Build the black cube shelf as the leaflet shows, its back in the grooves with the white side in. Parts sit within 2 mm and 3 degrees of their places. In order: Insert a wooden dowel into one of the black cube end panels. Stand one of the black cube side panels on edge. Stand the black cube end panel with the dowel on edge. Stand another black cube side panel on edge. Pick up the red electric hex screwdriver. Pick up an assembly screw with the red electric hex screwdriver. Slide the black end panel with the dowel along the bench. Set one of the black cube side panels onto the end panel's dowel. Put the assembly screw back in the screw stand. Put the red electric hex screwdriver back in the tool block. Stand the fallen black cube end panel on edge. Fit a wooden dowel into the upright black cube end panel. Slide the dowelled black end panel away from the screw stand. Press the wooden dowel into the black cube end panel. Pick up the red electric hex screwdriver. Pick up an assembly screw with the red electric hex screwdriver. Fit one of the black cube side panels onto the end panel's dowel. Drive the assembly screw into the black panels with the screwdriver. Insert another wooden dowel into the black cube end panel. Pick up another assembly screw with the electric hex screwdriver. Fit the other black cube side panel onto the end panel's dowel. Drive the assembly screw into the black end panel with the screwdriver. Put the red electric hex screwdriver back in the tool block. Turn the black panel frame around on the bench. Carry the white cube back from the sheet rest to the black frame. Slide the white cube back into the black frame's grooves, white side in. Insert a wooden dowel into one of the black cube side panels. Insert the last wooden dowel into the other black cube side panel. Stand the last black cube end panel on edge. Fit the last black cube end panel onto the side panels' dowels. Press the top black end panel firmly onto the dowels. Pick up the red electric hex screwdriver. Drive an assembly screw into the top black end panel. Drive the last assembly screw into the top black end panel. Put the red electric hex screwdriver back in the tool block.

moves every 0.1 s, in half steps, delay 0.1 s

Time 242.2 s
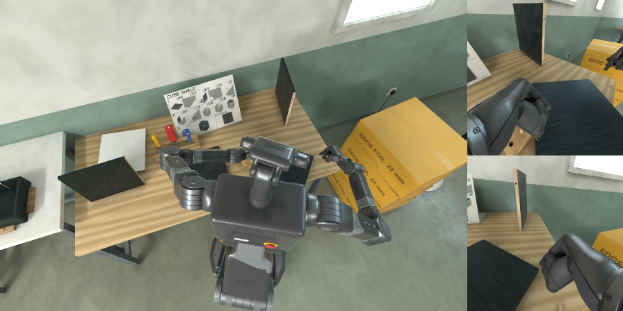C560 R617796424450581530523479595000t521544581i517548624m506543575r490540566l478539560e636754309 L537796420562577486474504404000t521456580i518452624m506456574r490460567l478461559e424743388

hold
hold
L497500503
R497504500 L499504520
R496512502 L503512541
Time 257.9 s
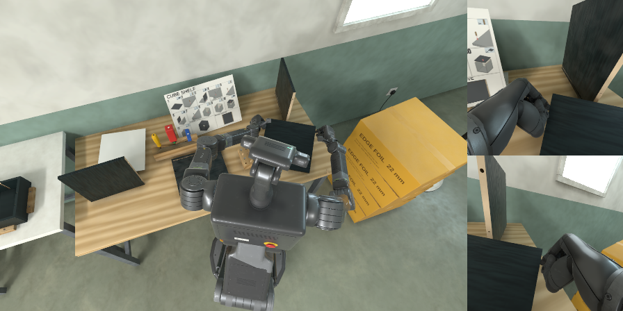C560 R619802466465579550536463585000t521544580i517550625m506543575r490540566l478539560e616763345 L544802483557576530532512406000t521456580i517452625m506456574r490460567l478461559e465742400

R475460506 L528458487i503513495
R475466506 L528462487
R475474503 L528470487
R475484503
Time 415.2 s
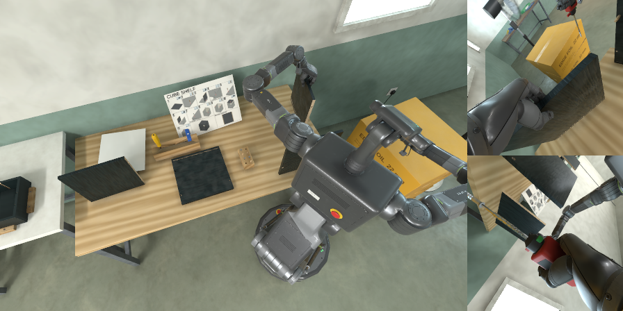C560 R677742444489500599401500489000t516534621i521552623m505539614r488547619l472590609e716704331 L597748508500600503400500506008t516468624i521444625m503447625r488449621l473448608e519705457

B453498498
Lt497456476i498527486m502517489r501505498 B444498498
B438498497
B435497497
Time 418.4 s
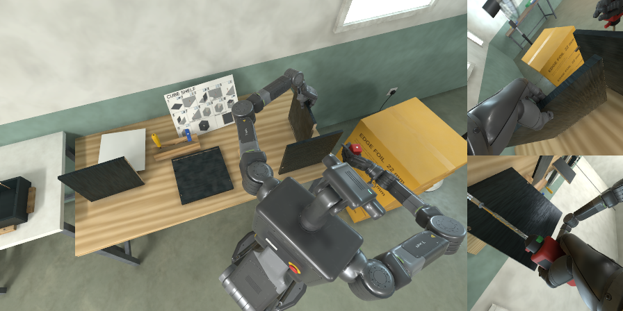C560 R632753409490500600400500490000t516534621i521553623m505539614r488548620l473591609e669712295 L594751471499600503400499494008t515469624i520445625m504447625r487448621l473448608e508710423

R490526522i498484493l500501500 L591496514501490498500e598492499
R489522520 L579496510503492500500
R492514514i497485494 L561494508503492500500
R492506507i496488495r500496498 L536492500
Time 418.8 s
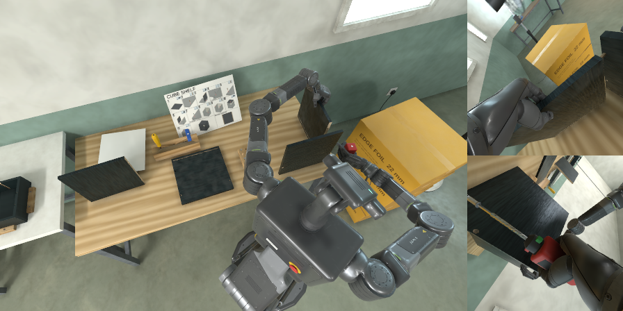C560 R631758414490500600400500490000t516534621i524552623m505539614r488548620l473592608e665716301 L611752475499600503401500487008t515469624i520445625m504447625r487448621l473448608e526708423

Ri497486494 L513492497
Ri498483492
Ri497484493
Ri497486495
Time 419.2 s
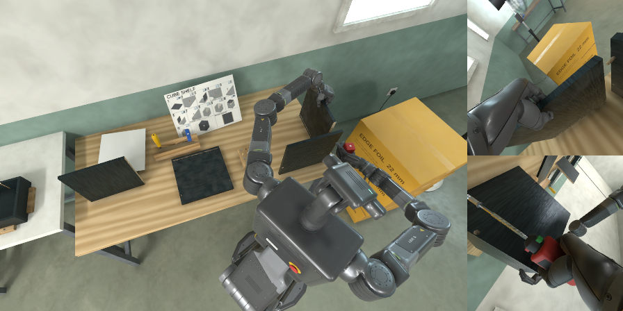C560 R630759414490500600400500490000t516534621i523552623m505539614r488548620l473592608e664717302 L614752475499600503401500486008t515469624i520445625m504447625r487448621l473448608e531708422

Ri498485494
hold
R502496494t500529488i495485494 L499490494
Ri495487495 L499490494500500500500
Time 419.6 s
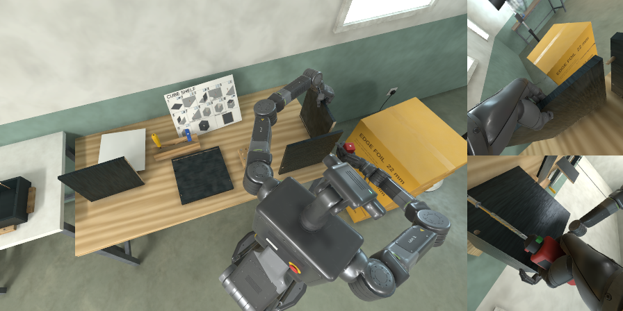C560 R630759414490500600400500490000t516534621i525553624m505539614r488548620l473592608e664717302 L614752475499600503401500486008t515469624i520445625m504447625r487448621l473448608e531708422

Ri496484493
Ri498480491r501497499
L499490494
hold
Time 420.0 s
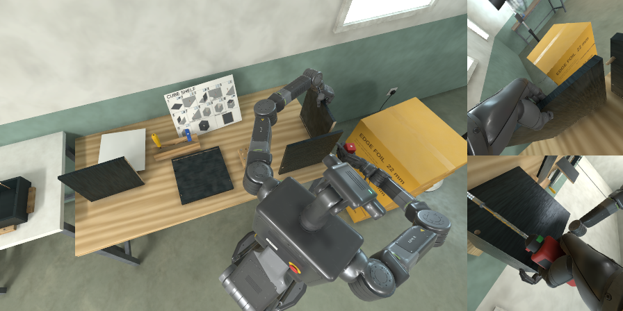C560 R630759414490500600400500490000t516534621i521554624m505539614r488548620l472591608e665717302 L614752475499600503401500486008t515469624i520445625m504447625r487448621l473448608e531708422

Ri498482492
hold
hold
hold
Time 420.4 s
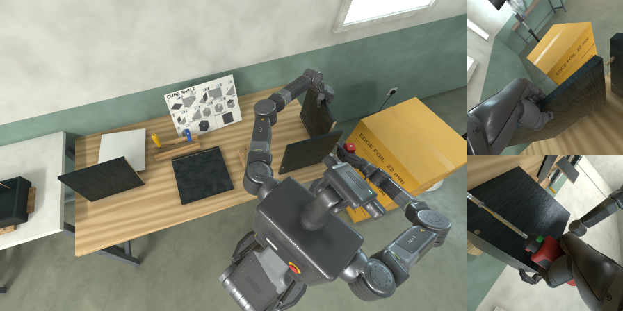C560 R630759414490500600400500490000t516534621i521553623m505539614r488548620l473591608e664717302 L614752475499600503401500486008t515469624i520445625m504447625r487448621l473448608e531708422

hold
R500496500498498499500 L498490493500498500500
R499496507 L500492490499496502500
R499496514 L502494488500494503500
R498496519 L503496487500494503500
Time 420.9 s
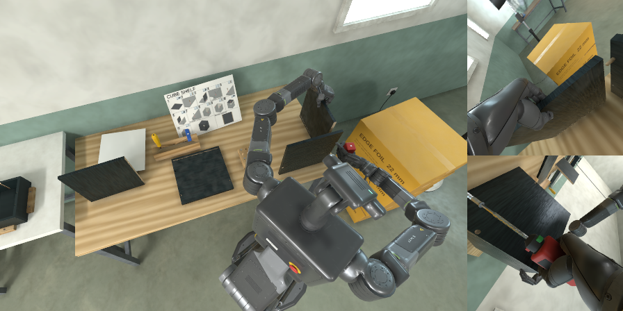C560 R630759415489500599401501489000t516534621i521553623m505539614r488548620l473591608e664717303 L614752475499600503401500484008t515469624i520445625m504447625r487448621l473448608e531708422

R499498520 L503496484502494501500
R498496522 L503496484500494500500
R496498517 L504498483
R496496515 L503500484
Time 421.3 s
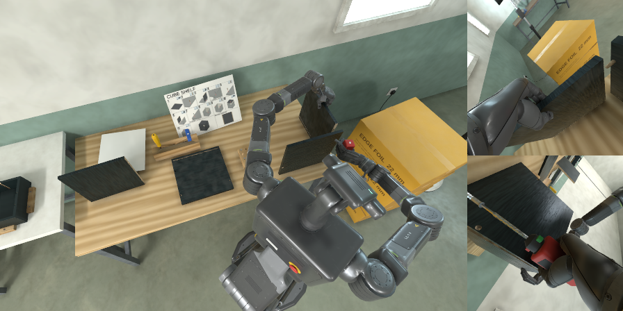C560 R630760420489500599401500489000t516534621i521553623m505539614r488548620l473591608e661718307 L615753473498600502402498480008t515469624i520445625m504447625r487448621l473448608e529709423

R497496507 L503500487
R497496503 L502498491
L501496493
hold
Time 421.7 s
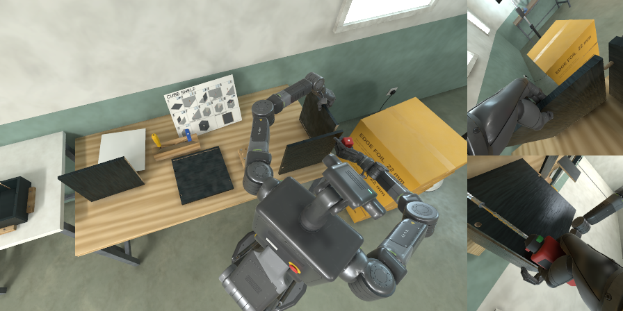C560 R630760423489500599401501489000t516534621i521553623m505539614r488548620l473591608e659718310 L616755471498600502402498480008t515469624i520445625m504447625r487448621l473448608e529709423

hold
L498492496
Lt500456476m501518488r501505498
hold
hold
R497494497
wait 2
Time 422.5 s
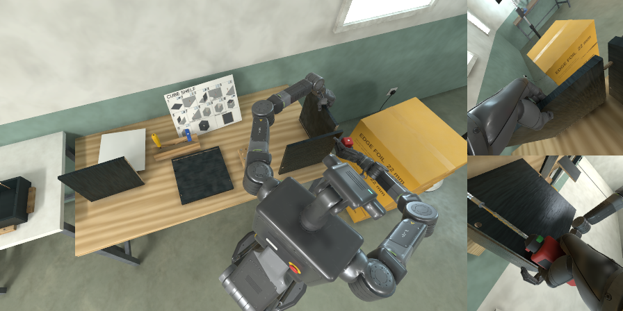C560 R630760423489500599401501489000t516534621i521553623m505539614r488548620l473591608e659718310 L616755471498600502402498480008t515469624i520445625m504447625r487448621l473448608e529710423

hold
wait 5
Rt499528488r501496498 L501490493500498503500
L503490490
hold
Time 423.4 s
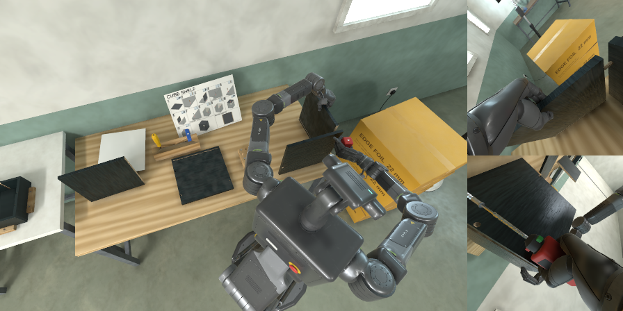C560 R629760423489500599401501489000t516534621i521553623m505539614r488548620l473591608e659718310 L616755471497600502402498479008t515469624i520445625m504447625r487448621l473448608e529709423

hold
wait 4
L498490496
hold
hold
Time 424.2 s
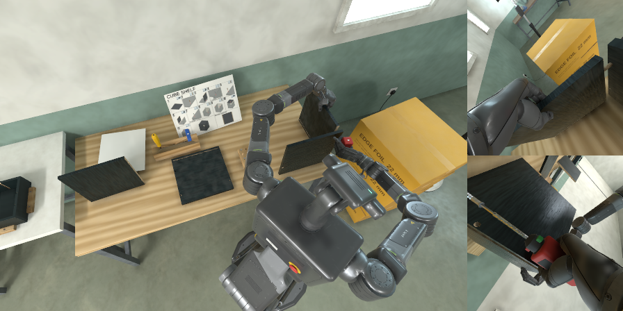C560 R629760423489500599401501489000t516535621i521553623m505539614r489548619l473591608e659718310 L616755470497600502402497479008t515469624i520445625m504447625r487448621l473448608e529709423

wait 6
L499490494
L501490493
L502490491
L502490491
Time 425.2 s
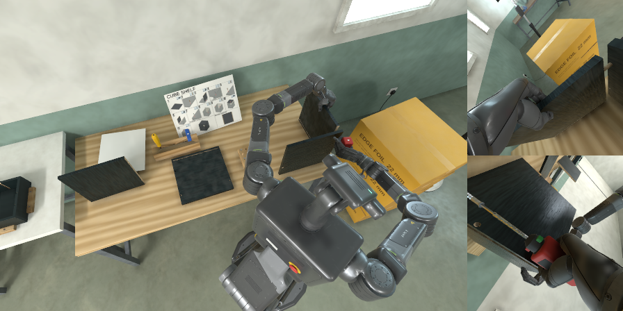C560 R629760423489500599401501489000t516535621i521553623m505539614r489548619l473591608e659718310 L616755470497600502402497479008t515469624i520445625m504447625r487448621l473448608e529709423

L502490488
R498496496 L502490488
L501492486
R498496499 L501492486
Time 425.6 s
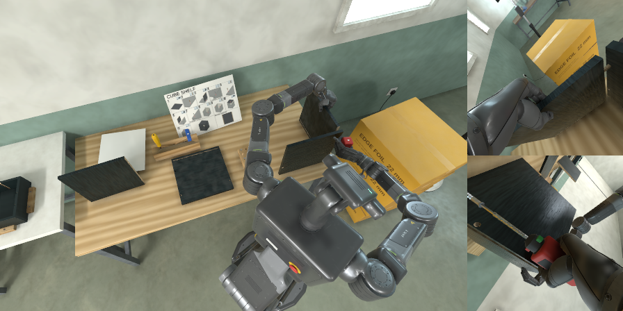C560 R629760423489500599401501489000t516535621i521553623m505539614r489548619l473591608e659718310 L617755469497600502402497479008t515469624i520445625m504447625r487448621l473448608e529709423

R498496499 L501492486
R497496500 L503490484500502500500
L505492481
R499494502 L506492479t501456477
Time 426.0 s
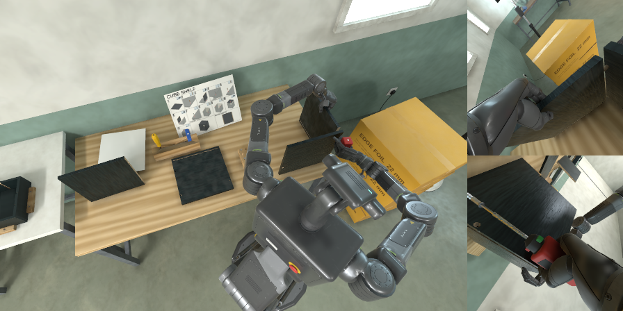C560 R629760423489500599401501489000t516534621i521552623m505539614r489548619l473591608e659718310 L617755468497600502402497479008t515469624i520445625m504447625r487448621l473448608e528709423

R499494504i499485494 L506492479
Ri499486495 L508492478
R499492507500500500500 L509494476
R498492506i500485495r500498499 L509494473
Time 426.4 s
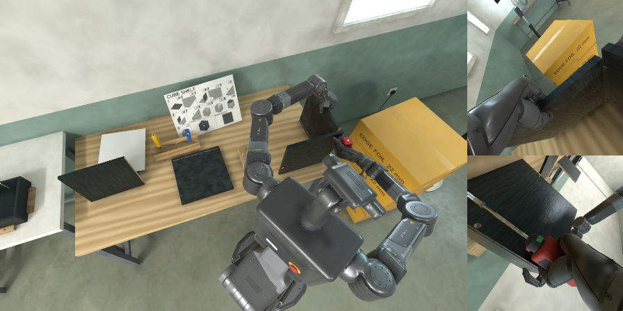C560 R629760423489500599401500489000t516535621i519551622m505539614r489547619l473591609e658718310 L617754467497600503402497479009t515469624i520445625m504447625r487448621l473448608e527709423

R498496509t500528489i499488497 L509494473
Ri498490497 L510494472
R498496512t505534483i497483492m500505506r500499500l499497501 L511496470497502500500t508453473i499525487m501513494
L512496469
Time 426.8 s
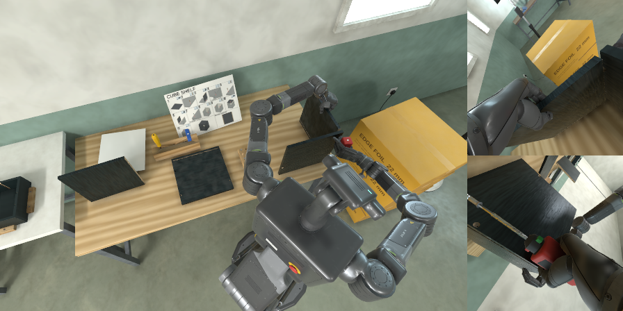C560 R629760423489500599401500489000t516534621i523550622m505539614r489547619l473592608e658718311 L617754466497600503402497479009t514469624i520445625m504447625r487448621l473448608e527709423

R499492514 L512496469
L511496470
Rm500500499l500501500
R497490510500500500500 L510496472
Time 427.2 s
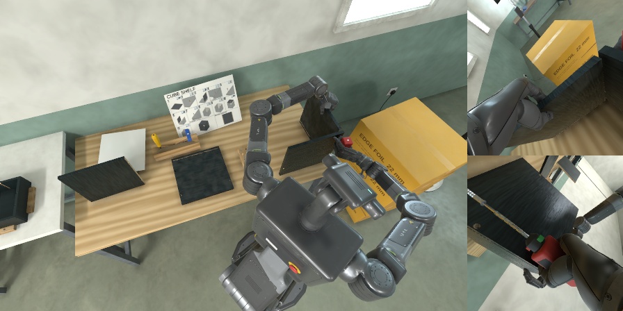C560 R629760423489501599401500489000t517536620i520548619m505543620r489546619l472587610e658718311 L617754465497600503402497478009t514469624i520445625m507446625r487448621l473448608e526709423

hold
hold
hold
R499490504 L508496483
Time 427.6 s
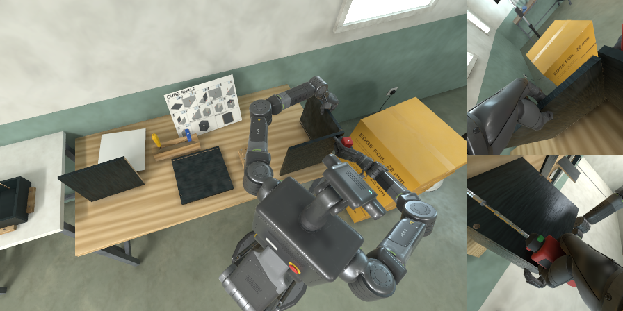C560 R629760423489501599401500489000t517536620i520548619m505543619r489546619l472588610e658718311 L617754464497600503402497478009t515469624i520445625m507446625r487448621l473448608e526709423

R500490497 L505496491
R501490493 L501496498
R500490490t503531485r500498499 L499494502
hold
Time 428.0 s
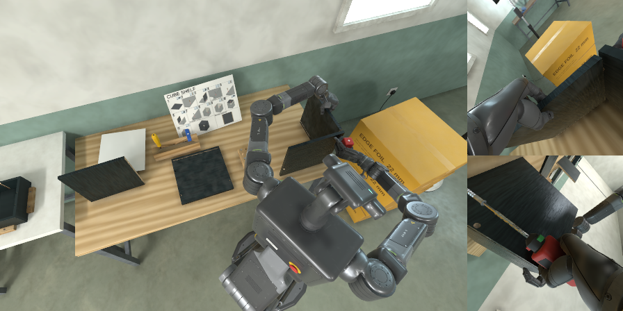C560 R630760422489501599401500489000t517536620i520551622m505543619r488548620l472588609e659718310 L618755465497600502402497479009t516469624i521445625m508446626r487448621l473448608e527710423

R499494492i499478489
L498492496
hold
hold
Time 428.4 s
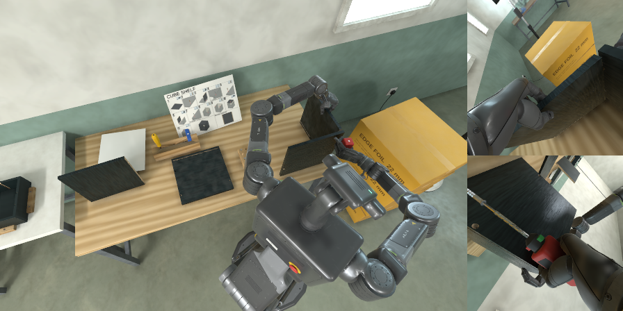C560 R630760422489500599401500489000t517537620i521551622m505543619r488547619l472589609e660718309 L618755465497600502402497480009t516469624i521445625m508446626r487448621l473448608e527710423

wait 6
R500502490498506506500t503530486i498477488l501498500
R503506484496514512500 Lt504454473m497514492
R503514474494522521500
R504516470494526526500l500498500
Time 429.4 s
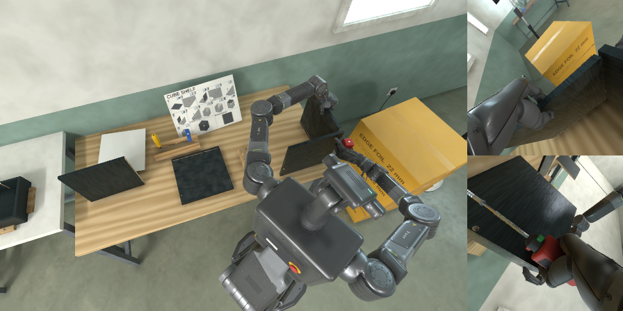C560 R630760421491501600400498491000t517537620i521551622m505543619r488548619l472587610e661719307 L618755465497600502402497480009t516468624i521444625m507446626r487448621l473448608e527710423

R505522465493530528500
R506520467492530529500 Lm504514492
R506520467492530529500e501572442
R505520468495530529500e491578441
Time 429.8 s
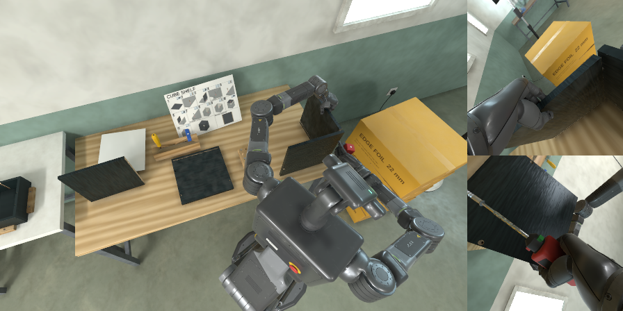C560 R632765415511506599403479512000t517537620i521551622m505543619r488548619l472585610e664728297 L618755465497600502402497480008t516468624i521444625m501446625r487448621l473448608e527710423

R505522468493530528500e482582442
R505518468495530529500i498476487r501497499l500499500e473582445 Lt503454474m503515492
R505518468493530531500
R505518468493530531500
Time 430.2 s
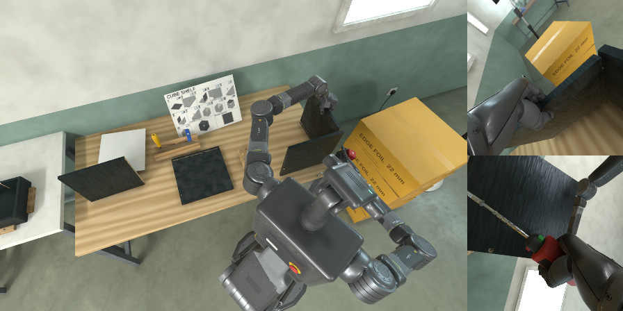C560 R634770410529514595413462532000t517536620i521551622m505543619r488548620l472585610e661744285 L617755465497600502402497480008t516468624i521444625m501446625r487448621l473448608e527710423

R505518471492530529500 Lm504516491
R507518469493530528500
R508518471493530528500e403590458
R509518469495532529500 Lt502454474i498526486m499513493
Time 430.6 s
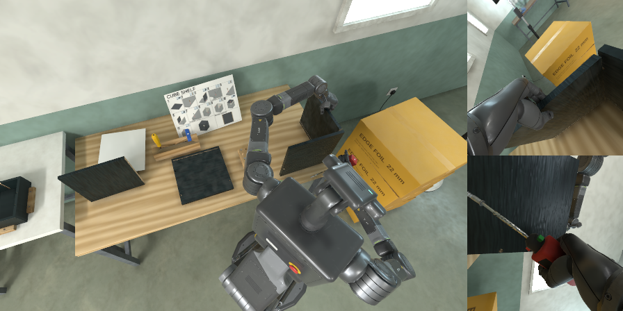C560 R635774405541525588428450548000t517536620i521551621m505543619r489548620l472584610e648763274 L617755465497600502402497480008t516468624i521444625m504446625r487448621l473448608e528710423

R509516469495532529500
R511520470493532528500
R511522470490530528500 Lm503516491
R508520471492530529500 Lt502454474m504517490
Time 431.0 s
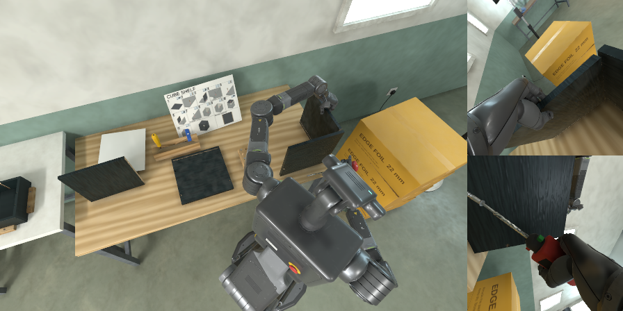C560 R638779399553538575453439564000t517536620i521551621m505543619r489548620l472584610e639770269 L617755465497600502402497480008t515468624i521444625m501446625r487448621l473448608e528710423

R508520471492530529500t503529486i498476486l499499500 Lm502516491
R508518471495530529500 Lm500513493r501504498
R510518472493530528500
R509518473492530529500 Lm498511495
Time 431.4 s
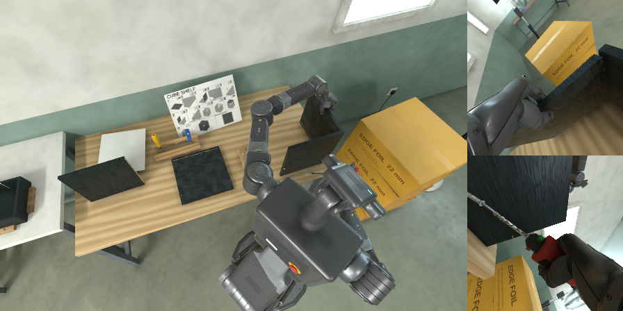C560 R640785393558553562479436574000t517536620i521550620m505543619r489548620l472583610e636773268 L618755465497600502402497479009t516469624i521445625m507446625r487448621l473448608e528710423

R510518475492532529500
R510516475493532531500
R507518475495530529500 Lm499513493
R509518476493530528500e474510513
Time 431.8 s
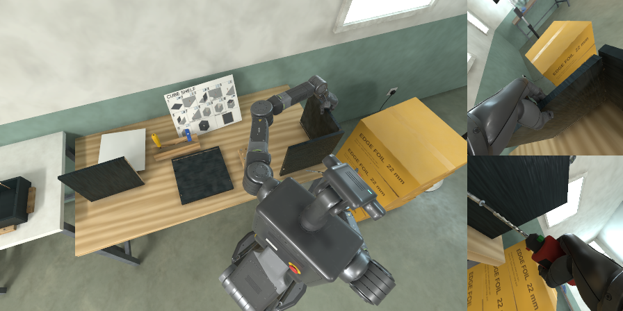C560 R642789389558565549503438579000t517536620i521550620m505543619r489548620l471583610e630776268 L618755465497600502402497479009t516468624i521444626m506446626r488447621l473448608e528710423

R508520478492530529500e482506519 Lt501455474m500514492
R511516480492530529500e487502523
R509516482493530531500e481504523
R509518482495530529500e476506524 Lm499512494
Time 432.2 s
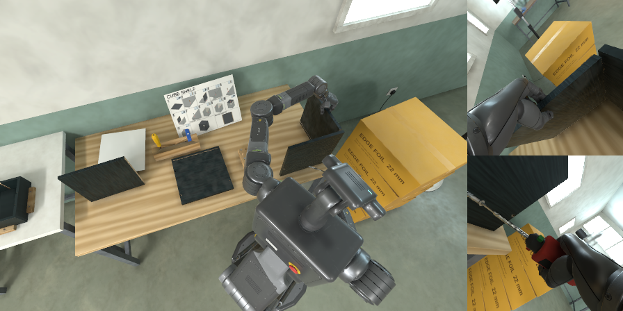C560 R644795384551579533534447577000t517536620i521550620m505543619r489548620l471583610e626777271 L618755465497600502402497479009t516468624i521444625m506446625r488447621l473448608e528710423

R508520481493532528500t504529487i498476487r500496498l501499500e473506524
R509518479493530528500
R511518480492530529500
R511520480493530531500
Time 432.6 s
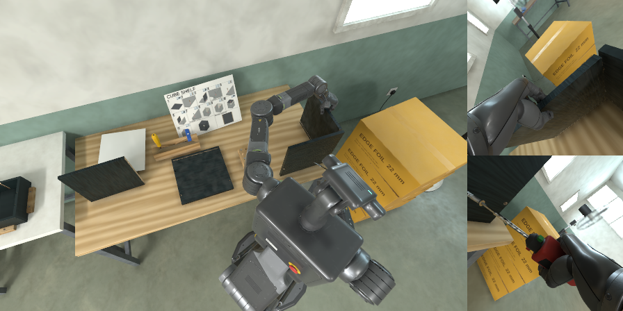C560 R645799380540589519558459570000t517536620i521550621m505543619r488547619l472583609e621778275 L618755465497600502402497479009t516468624i521444625m506446626r488447621l473448608e528710423

R509520482493530531500
R511518480492530529500
R511518480493530528500e504492527
R511518480493530528500e514490524
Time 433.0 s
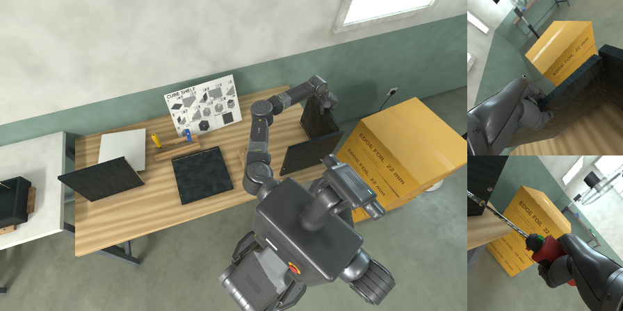C560 R647804377524597508578476558000t517536620i521550621m505543619r488547619l472582609e616779280 L618755465497600502402497479009t516468624i521444625m506446626r488447621l473448608e528710423

R512518482494528526500i498475485l499499500e514490521
R510514485494524523500e509492520
R506512489495520519500e512490517
R504508495496516515500e515490517
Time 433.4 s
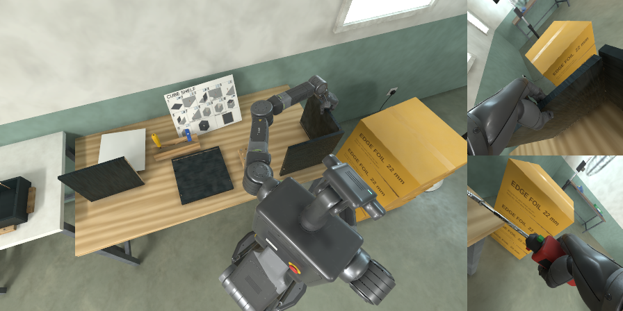C560 R648809373508600501590493543000t517536620i521549620m505543619r488547619l472582609e618777283 L618755465497600502402497479009t516468624i521444625m506446626r488447621l473448608e528710423

R499502507500510510500
R493498515
R493494515
R496496505500500500500 Lt500455474i498527485
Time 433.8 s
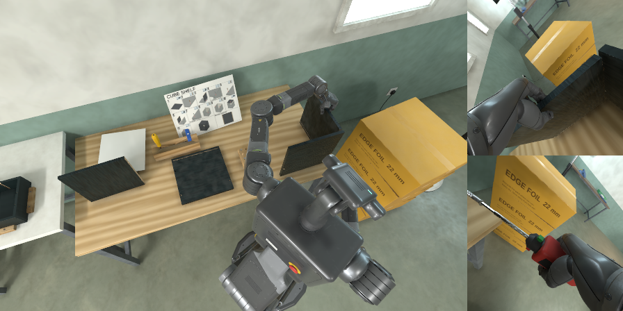C560 R648811375500600499593500536000t517536620i521549620m505543619r488547619l471581609e620775287 L618755465497600502402497479009t516468624i521444625m506446626r488447621l473448608e528710423

hold
hold
hold
R500494497
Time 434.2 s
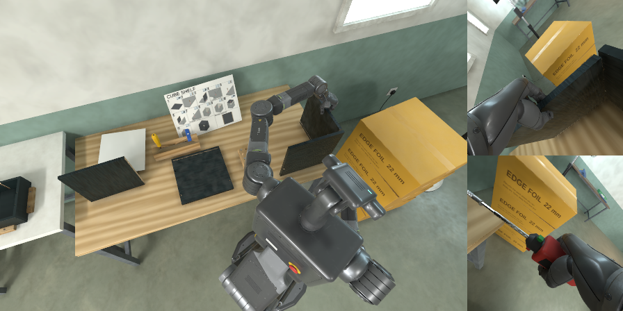C560 R648811375500600499593500536000t517536620i521549620m505543619r488547619l471581609e619775288 L618755465497600502402497479009t515468624i521444625m506446626r488447621l473448608e528710423

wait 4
R496492502
R494490508503500500500
R492490509
R495492506
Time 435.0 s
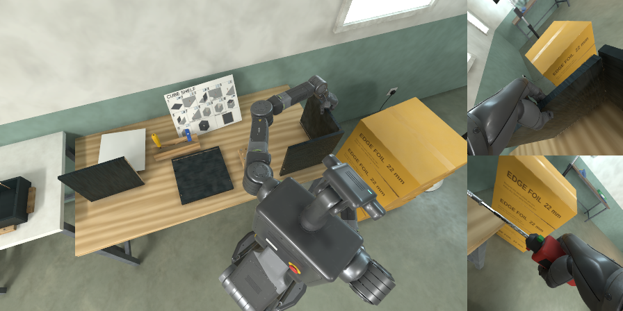C560 R647810376500600499593500536000t517536620i521549620m505543619r488547619l471581609e619775289 L618755465497600502402497479009t515468624i521444625m506446626r488447621l473448608e528710423

R496494505l501499500
R498494506
R495494509e507492513
R495496509e513490513
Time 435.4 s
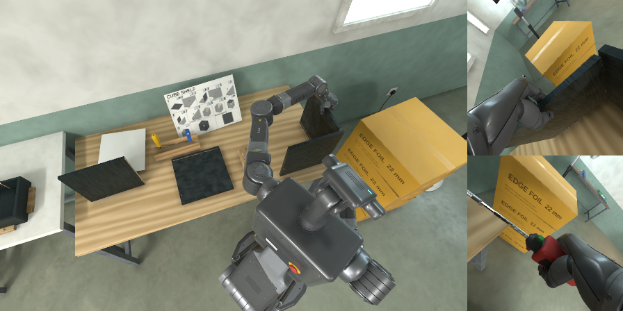C560 R646810378500600500593500536000t517536620i521549620m505543619r488547619l472581609e618775290 L618755465497600502402497479009t515468624i521444625m506446626r488447621l473448608e528710423

R495498509e516488513
R498500509e514488511
R498498509e516488513
R497500507e514490511 Lt499455474
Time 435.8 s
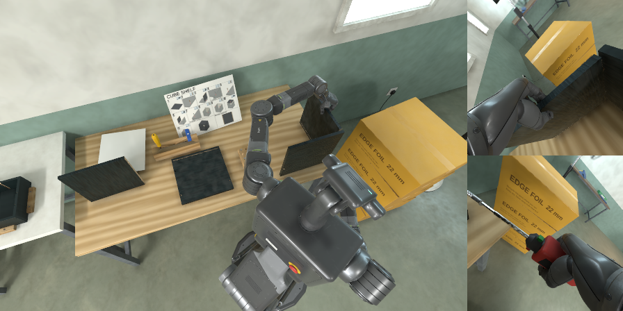C560 R646810381500600500593500536000t517536620i521549620m505543619r488547619l472581609e621773292 L618755465497600502402497479009t515468624i521444625m506446626r488447621l473448608e528710423

R498498506e514490511
R498498506e513490513
hold
hold
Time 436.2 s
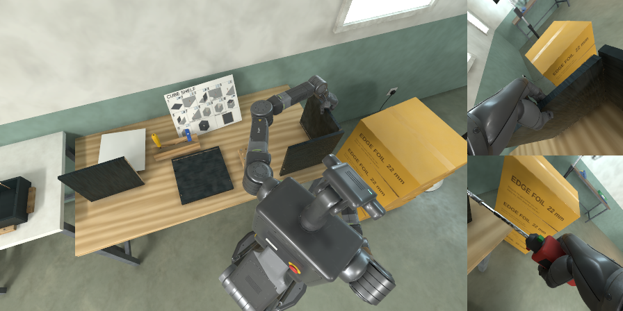C560 R645811383500600500593500536000t517536620i521549620m505543619r488547619l472581609e623771294 L618755465497600502402497479009t515468624i521444625m506446626r488447621l473448608e528710423

R500494497
hold
hold
Rt504529487l499500500
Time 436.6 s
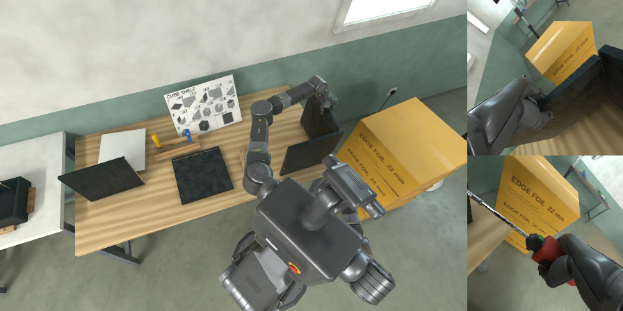C560 R645811383500600500593500536000t517536620i521549620m505543619r488547619l472581609e624771294 L618755465497600502402497479009t515468624i521444625m506446626r488447621l473448608e528710423

hold
hold
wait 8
R497496497500500500500
R496496499
